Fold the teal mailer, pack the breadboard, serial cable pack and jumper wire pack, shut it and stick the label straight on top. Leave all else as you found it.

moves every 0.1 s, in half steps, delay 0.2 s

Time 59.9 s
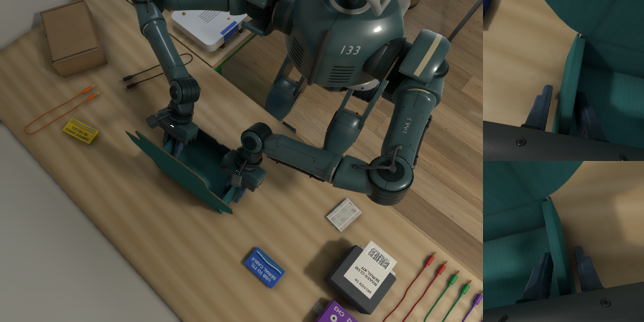C569 R445732347468585459421500561030e433676438 L490730312469585458420500559030e573670303

R515438525506500495500 L521436519506500495500
R512428527512500492540 L525428518513502491540
R498432530513508491540 L539434510516504488540
R476444533512520489540 L557448499516506488540
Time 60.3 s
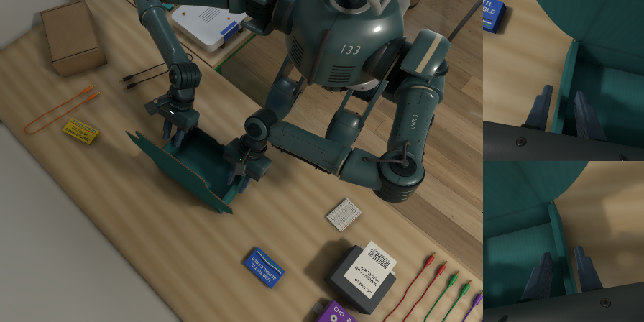C569 R448719352471588462421500561032e433671441 L494717317472588462420500560035e576662303

R452464539509532492535 L578468487513508488537
R436482546504542496500 L593486479510510490500
R428492549500548497500 L600494475509510492500
R425494548500550500500e505498531 L603496475509510492500
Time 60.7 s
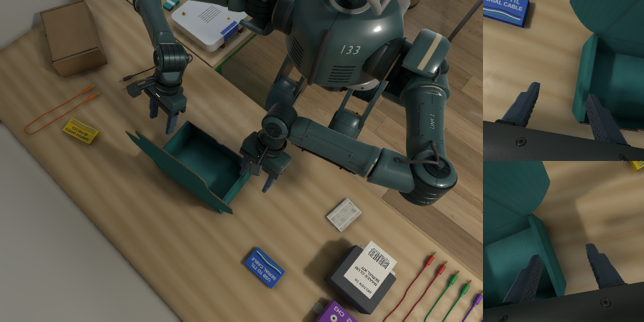C569 R438710361469592475437500577068e434669446 L510709315477594473424500565071e591659299

R426494550500550500500 L603496475509510492500
R429492547500548500500 L603496475507510490500
R425494537501548499500 L603494475507510490500
R423494523501548499500 L601494474509510492500
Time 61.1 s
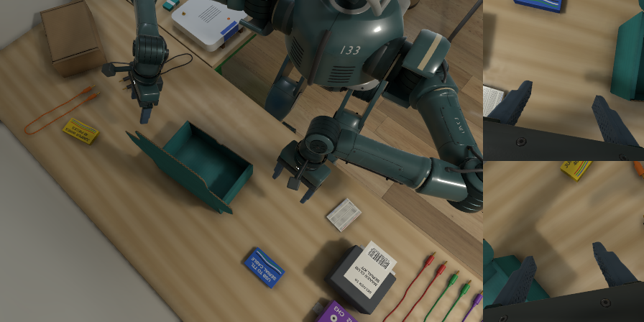C569 R422708371463592487470501595076e435669452 L533708309481596480429500571081e615662298

R422496502501548499500 L601500474509510492500
R420500482500548500500 L596506476506508492500e594514530
R417502473500548500500 L584526479504506493500
R416502472500548500500 L569546482
